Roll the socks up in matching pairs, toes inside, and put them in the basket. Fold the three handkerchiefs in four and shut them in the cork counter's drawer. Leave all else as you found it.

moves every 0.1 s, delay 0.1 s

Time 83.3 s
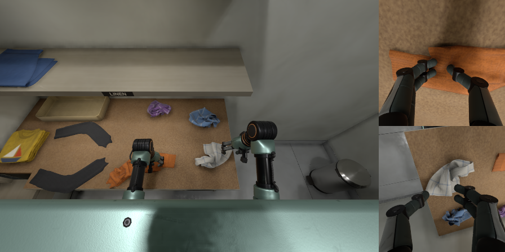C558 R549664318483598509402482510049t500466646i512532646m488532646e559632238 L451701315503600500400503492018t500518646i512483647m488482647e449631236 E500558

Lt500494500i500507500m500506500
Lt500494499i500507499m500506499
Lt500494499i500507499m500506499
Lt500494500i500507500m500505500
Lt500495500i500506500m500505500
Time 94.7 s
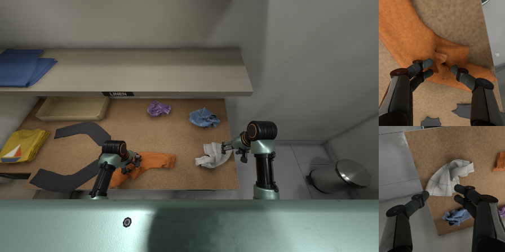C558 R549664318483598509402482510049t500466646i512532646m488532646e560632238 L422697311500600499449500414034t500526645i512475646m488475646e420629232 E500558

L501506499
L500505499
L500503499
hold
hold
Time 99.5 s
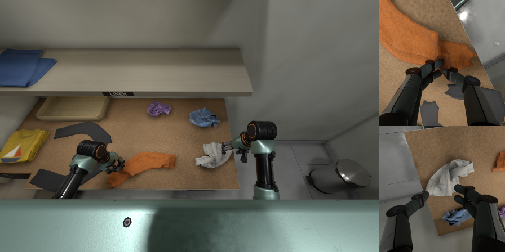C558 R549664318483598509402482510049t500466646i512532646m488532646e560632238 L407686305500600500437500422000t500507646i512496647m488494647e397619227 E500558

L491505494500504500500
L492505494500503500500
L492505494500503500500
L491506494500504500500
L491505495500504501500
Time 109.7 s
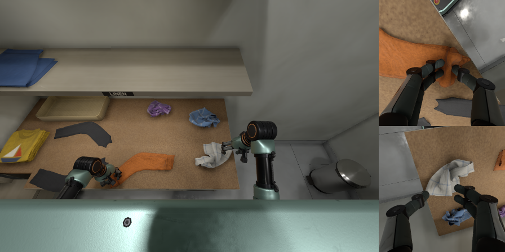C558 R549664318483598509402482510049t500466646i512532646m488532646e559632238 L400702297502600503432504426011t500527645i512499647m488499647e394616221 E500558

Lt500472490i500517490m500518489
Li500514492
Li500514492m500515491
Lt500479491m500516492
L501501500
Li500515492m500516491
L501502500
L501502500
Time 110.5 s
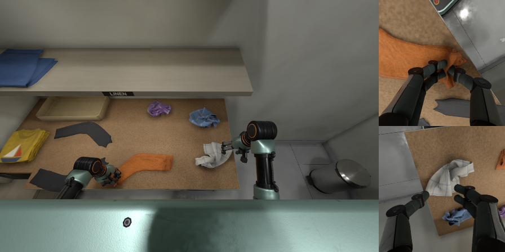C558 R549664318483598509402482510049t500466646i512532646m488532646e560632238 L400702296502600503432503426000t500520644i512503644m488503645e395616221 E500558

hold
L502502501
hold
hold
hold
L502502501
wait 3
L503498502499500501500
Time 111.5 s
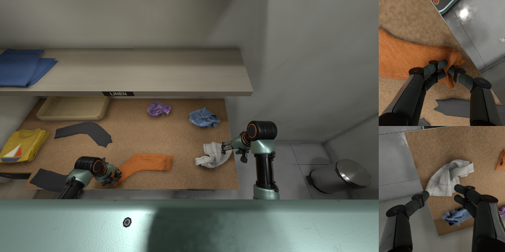C558 R549664318483598509402482510049t500466646i512532646m488532646e560632238 L400702297502600502432503426000t500520644i512503644m488503645e395616221 E500558

L504494503497500503500
L505491504496500503500
L504489504496500504500
L504488503496500504500
L504488502496500504500
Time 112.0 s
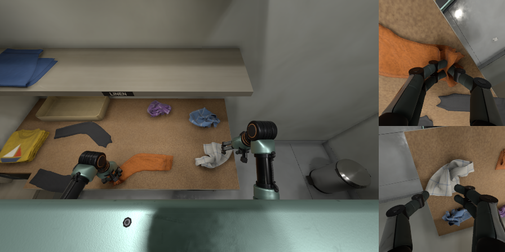C558 R549664318483598509402482510049t500466646i512532646m488532646e560632238 L402699298497600497432495426000t500519644i512503645m488504645e399619223 E500558

L503488503496500504500
L504489503495500504500
L504489503495500504500
L503490503496500504500t500478490
L502493501
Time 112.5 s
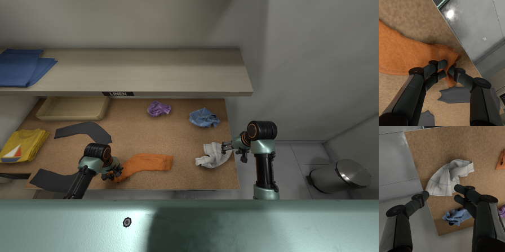C558 R549664318483598509402482510049t500466646i512532646m488532646e560632238 L403693300489599488433484427000t500519644i512503645m488504645e404623228 E500558

L501497499499500501500
hold
hold
L501499500
L501499500
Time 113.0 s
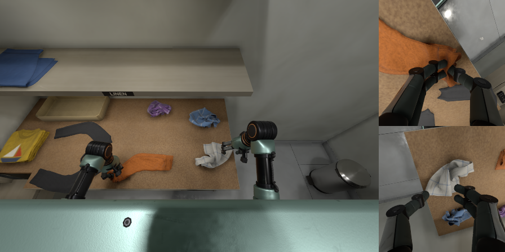C558 R549664318483598509402482510049t500466646i512532646m488532646e560632238 L403692300488598487433482428000t500519644i512503645m488504645e405624229 E500558

hold
hold
L503498502496500504500
L506497506491500509500
L509496509488500511500
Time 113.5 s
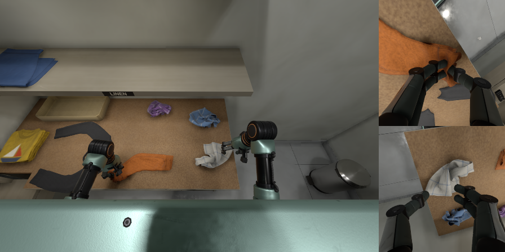C558 R549664318483598509402482510049t500466646i512532646m488532646e560632238 L404692302483597481435475429000t500519644i512503645m488504645e412627234 E500558

L510496508488500511500
L509495508488500511500
L508496507489500511500
L507499506490500510500
L506503505490500509500
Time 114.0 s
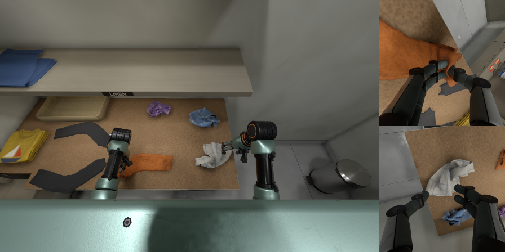C558 R549664318483598509402482510049t500466646i512532646m488532646e559632237 L408690305465586462442448437000t500519644i512503645m488504644e429631248 E500558

L506505505491500509500
L506505506491500508500
L506504506492500508500
L505504506492500508500
L506505505491500508500
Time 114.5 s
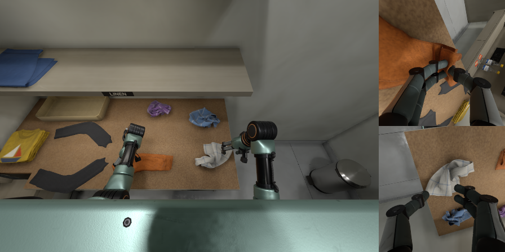C558 R549664318483598509402482510049t500466646i512532646m488532646e559632237 L411693308454572449451431447000t500519644i512503644m488505644e438629261 E500558

L505505505492500508500
L504505503495501506500
L503504502497501503500
L502504500498500502500
L501505501498500502500
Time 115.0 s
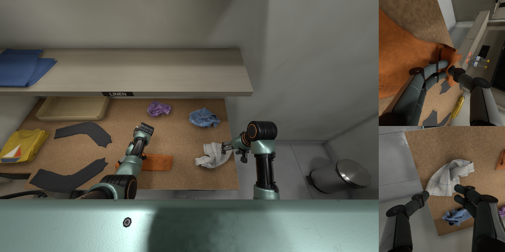C558 R549664318483598509402482510049t500466646i512532646m488532646e559632237 L412695310447563443458422454000t500519644i512503644m488505644e441627269 E500558

L502506501498500502500
L502505502498500501500
L502505501498500501500
L501504501498500502500
L501502500
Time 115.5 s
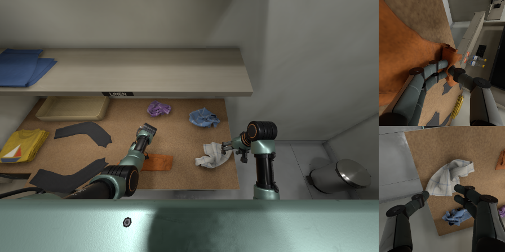C558 R549664318483598509402482510049t500466646i512532646m488532646e559632237 L413698311445558440460419457000t500519644i512503644m488505644e442623276 E500558

hold
hold
L500498499
L500497500501500499500t500482492i500509494m500508494
L501496500t500491498i500494500m500493500
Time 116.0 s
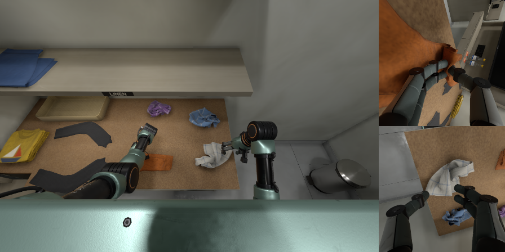C558 R549664318483598509402482510049t500466646i512532646m488532646e559632237 L413698311445558440461418458000t500519644i512503644m488505644e443622279 E500558

L501496500501500499500t500501501i500481502m500478503
L501497500501500499500t500504502i500477502m500476503
L501497499501500499500t500507503i500479502m500479502
L501497499501500499500t500504501i500489501m500490500
L501497500501500499500i500497500m500497500
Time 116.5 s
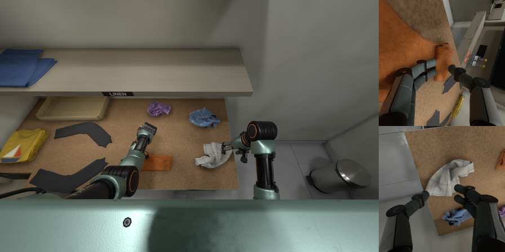C558 R549664318483598509402482510049t500466646i512532646m488532646e559632237 L414697311446560441459420456026t500522646i512479647m488479647e443624276 E500558

L501496500501500499500
L501496500502500499500
L502496502504500497500
L504494504505500496500
L504493505506500495500
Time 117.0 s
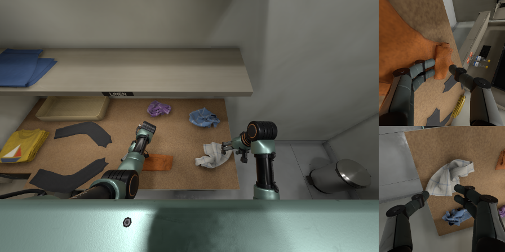C558 R549664318483598509402482510049t500466646i512532646m488532646e559632237 L415695313448564444456424452027t500522646i512479646m488479647e443625273 E500558

L505493504506500495500
L505493504506500495500
L504493503506500494500
L501493501508499492500
L497493497511499490500
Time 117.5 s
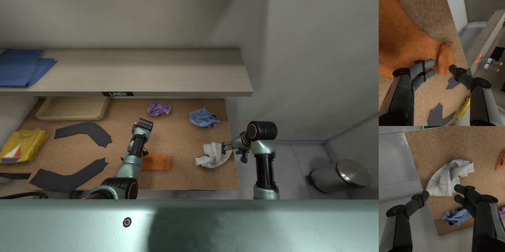C558 R549664318483598509402482510049t500466646i512532646m488532646e559632237 L417692315457577453448436443027t500522646i512479646m488479647e441628265 E500558

L496493495513500488500
L495493494513500488500
L496493494513500488500
L495493494513500488500
L494496492513500488500
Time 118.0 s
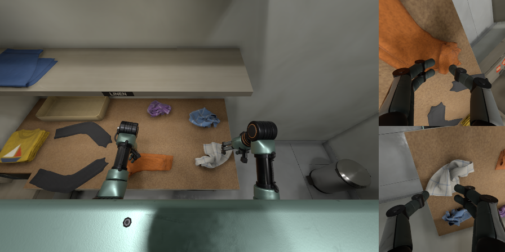C558 R549664318483598509402482510049t500466646i512532646m488532646e560632237 L416689314475593473437463431027t500522646i512479646m488479647e430631250 E500558

L491499490513500488500
L490500489514500488500
L491500489513500488500
L491500489513500488500
L491501489513500487500
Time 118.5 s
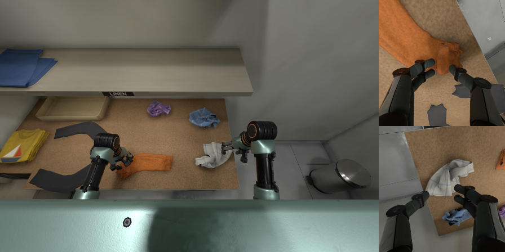C558 R549664318483598509402482510049t500466646i512532646m488532646e560632238 L412689309496600496433494426027t500522646i512479646m488479647e409626232 E500558

L491501489514500487500
L492500489513500488500
L496499493508500493500
L499499497503500497500
hold
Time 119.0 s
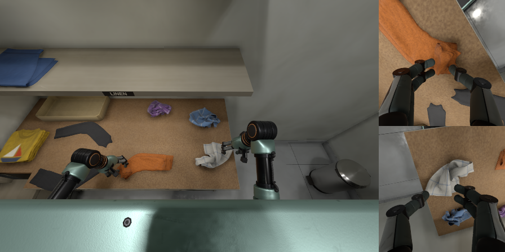C558 R549664318483598509402482510049t500466646i512532646m488532646e560632238 L409690306512598513434518427027t500522646i512479646m488479647e392614222 E500558

hold
hold
hold
L497503496505502495500t500507500i500493500m500493500
L494507494511503490500
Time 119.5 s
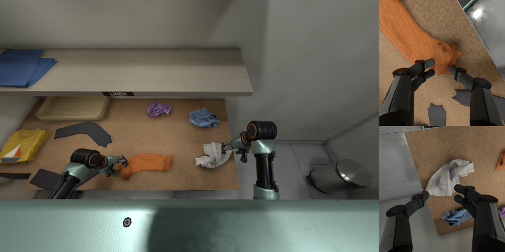C558 R549664318483598509402482510049t500466646i512532646m488532646e560632238 L409690306513598514433519428027t500523646i512479646m488479647e391614222 E500558

L492508492513503488500
L492508493512503488500
L495507496508502493500
L499507499
L503507501
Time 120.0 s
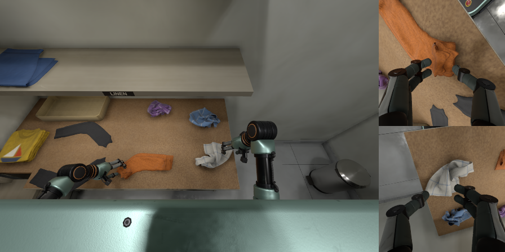C558 R549664318483598509402482510049t500466646i512532646m488532646e560632238 L406694304530591530435542436040t500529646i512472646m488472647e383603217 E500558

L503506501500500500500
L502507500
L501507500
L501505500
L501503499
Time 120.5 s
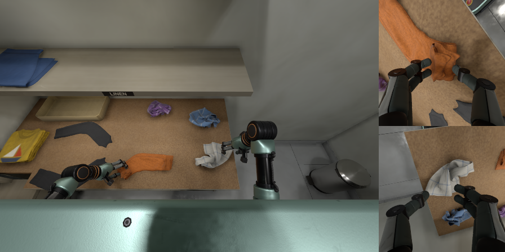C558 R549664318483598509402482510049t500466646i512532646m488532646e560632238 L407698305530591530436542436040t500529646i512472646m488472647e387608217 E500558

L501502499
L500502499
hold
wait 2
L501499500t500495500i500505500m500505500
L501500500
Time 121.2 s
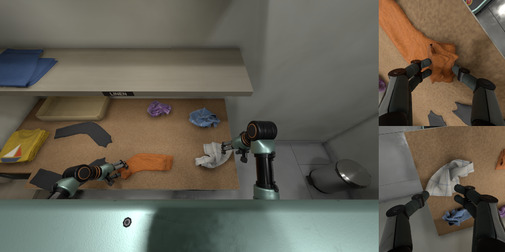C558 R549664318483598509402482510049t500466646i512532646m488532646e560632238 L406699305530591530435542436040t500529645i512472646m488472647e387609217 E500558

Lt500495500i500505500m500505500
L501500499t500495500i500505500m500505500
L501500499t500495500i500505500m500505500
L501501500t500495500i500505500m500505500
Lt500495500i500505500m500505500
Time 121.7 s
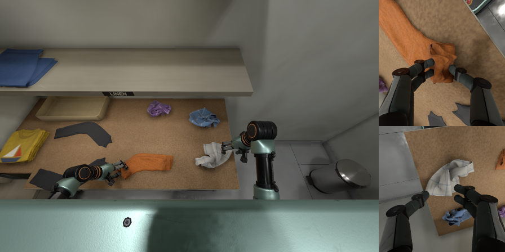C558 R549664318483598509402482510049t500466646i512532646m488532646e560632238 L407700305530591530435542436026t500522646i512479647m488479647e388609217 E500558

L501500500t500495500i500505500m500505500
L501500499t500495500i500505500m500505500
L501501499t500495500i500505500m500506500
Lt500494500i500505500m500506500
Lt500494500i500506500m500506500
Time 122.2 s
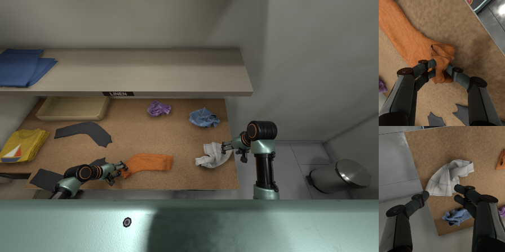C558 R549664318483598509402482510049t500466646i512532646m488532646e560632238 L407701305530591530436542436014t500516646i512485647m488485647e389610218 E500558

L501501500t500493499i500506499m500507499
Lt500498499i500507499m500508499
Li500508499m500506499
Lt500493497i500505498m500506497
Lt500484494i500510495m500511495
Lt500476488i500517491m500518491
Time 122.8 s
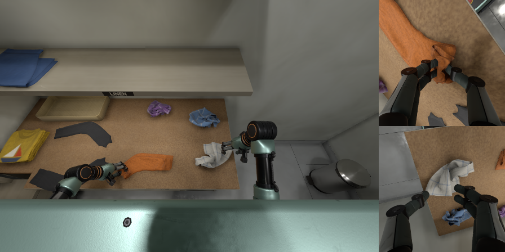C558 R549664318483598509402482510049t500466646i512532646m488532646e560632238 L407701305530591530435542436009t500514646i512488648m488489648e389610218 E500558

Lt500472484i500521489m500522489
L500500499t500473485i500521490
Lt500492497i500507498m500508497
Lt500483492i500514494m500515493
Lt500475486i500521490m500522489
L500499500499501502500
L500496501495502506500
L500493503492503509500
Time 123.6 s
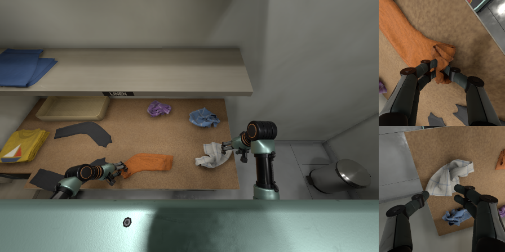C558 R549664318483598509402482510049t500466646i512532646m488532646e560632238 L407701305527592527433538436005t500511645i512489647m488489647e390611219 E500558

L500492504491504511500
L500492504491504511500
L500491504491504511500
L500491504491504511500
L500491503491504511500
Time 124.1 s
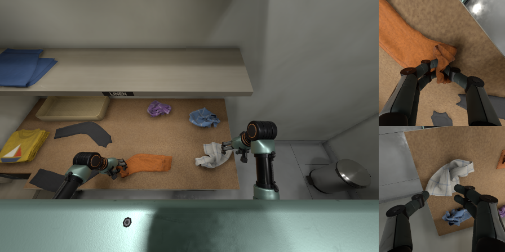C558 R549664318483598509402482510049t500466646i512532646m488532646e560632238 L406697307510599510424514437005t500511645i512489647m488490647e396618225 E500558

L500492503491504511500
L500492503491504511500
L500492504491504511500
L500492504491504512500
L501493502492503509500
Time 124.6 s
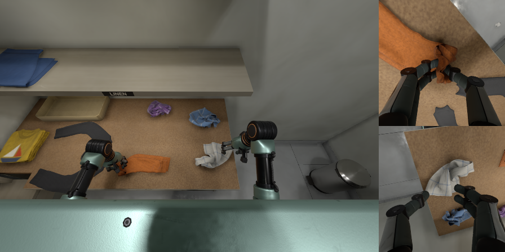C558 R549664318483598509402482510049t500466646i512532646m488532646e560632238 L405693309492600495419491442004t500511645i512490646m488491647e405624232 E500558

L501496500496501505500
hold
hold
hold
hold
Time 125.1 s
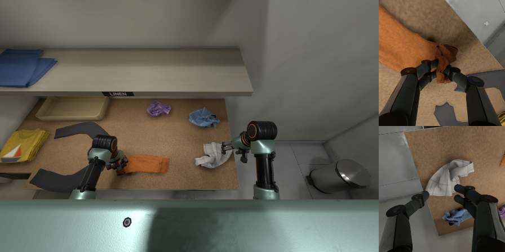C558 R549664318483598509402482510049t500466646i512532646m488532646e560632238 L405692309486598490419483444004t500511645i512490646m488491646e411627236 E500558

hold
hold
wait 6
L495499501500505501500
L489499502499509502500
L486499503499511502500
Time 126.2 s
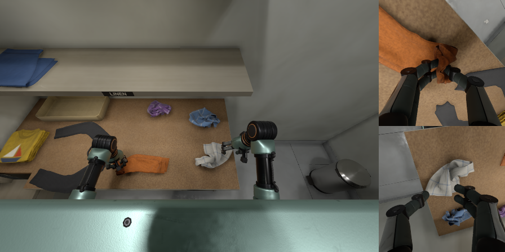C558 R549664318483598509402482510049t500466646i512532646m488532646e560632238 L404692310484598491417482448004t500511645i512490646m488491646e411627236 E500558

L486499503499511502500
L486499502499511502500
L487499502500510502500
L487499503500511502500
L487499502499511502500
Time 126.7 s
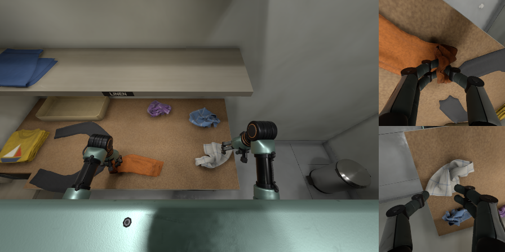C558 R549664318483598509402482510049t500466646i512532646m488532646e560632237 L396692312480598493409478465004t500511645i512490646m488491646e407625237 E500558

L486498503499511502500
L486499503499511502500
L487499502500511502500
L488499502500510503500
L494499501499507507500
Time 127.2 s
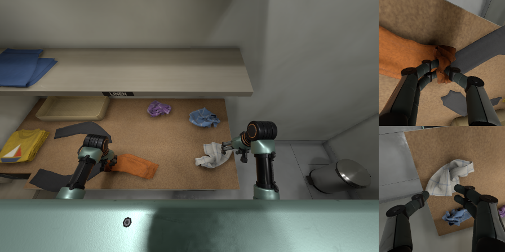C558 R549664318483598509402482510049t500466646i512532646m488532646e560632237 L389692313475597496405475484003t500511645i512491646m488491646e403624237 E500558

L501500500499504511500
L505500500499503514500
L505500500499502515500
L505500499499502515500m500519491
L505501499499502514500
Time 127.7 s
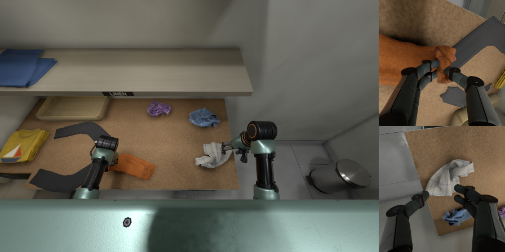C558 R549664318483598509402482510049t500466646i512532646m488532646e559632237 L389693314453588496412453491003t500511645i512491646m488492646e416629237 E500558

L504501499499503514500
L504500500499503514500
L504500500499502514500
L505501500499502515500
L505501499499502515500
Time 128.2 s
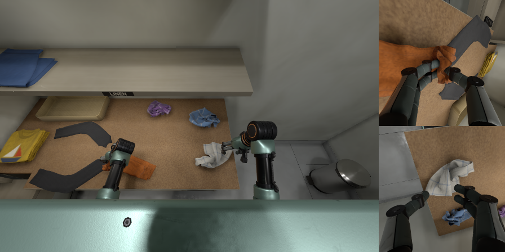C558 R549664318483598509402482510049t500466646i512532646m488532646e560632238 L390693314434575497425434495003t500511645i512492646m488492646e428631238 E500558

L504501499499502514500
L505501499499502510500
L506502499499501506500
L506503500500500504500
L506503500500500504500
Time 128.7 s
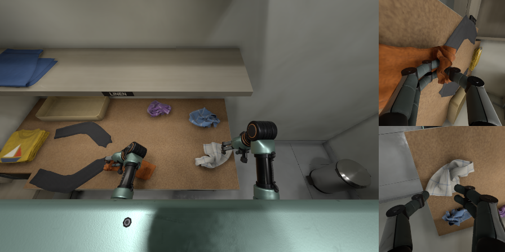C558 R549664318483598509402482510049t500466646i512532646m488532646e559632238 L392694314422562498438422498002t500511645i512492645m488492646e438632240 E500558

L507503499500500504500
L507503499500500504500
L506503500500500504500
L507503499500501503500
L506503499500501503500i500517492
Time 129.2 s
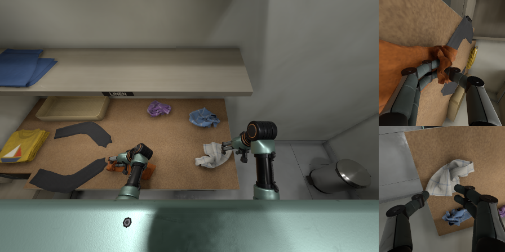C558 R549664318483598509402482510049t500466646i512532646m488532646e559632237 L396696315417556498444417499002t500511645i512492645m488492646e443632243 E500558

L506502499500500504500
L504501500
hold
hold
hold
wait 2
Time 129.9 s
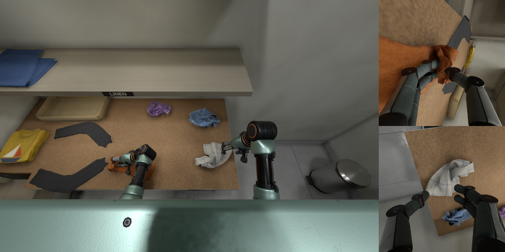C558 R549664318483598509402482510049t500466646i512532646m488532646e560632238 L398697315415553498447415498002t500511645i512492645m488492646e445632244 E500558

L499500498
hold
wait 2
L503499499500502501500
L506499499500504502500
L508499499500505502500
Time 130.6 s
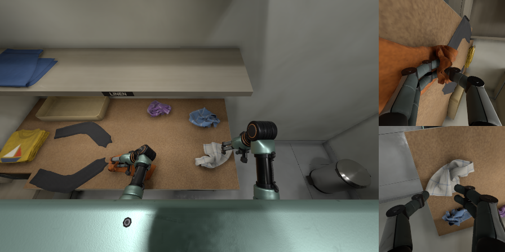C558 R549664318483598509402482510049t500466646i512532646m488532646e560632237 L398697314415552499448415499002t500511645i512492645m488492646e446632243 E500558

L508498499500505502500
L508498499500505502500
L508499499500505502500
L508499498501505502500
L508499499501504502500
